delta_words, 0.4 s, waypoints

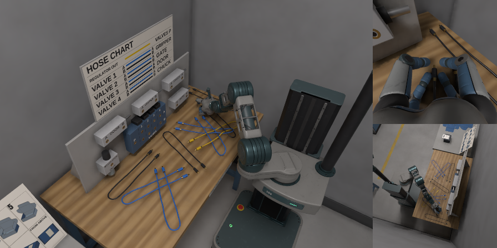R 117 1118 1359, -32 58 75, 81 58 -10, 34, tips 0 -28 157, 28 0 158, 0 25 156, -25 0 156. Base. Camera 1146, 1 69 73, 100 -1 0

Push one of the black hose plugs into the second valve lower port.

R down 7 near 1 tipaway 0 close 5t500505500i495500500m500500502r500500502 B500500500
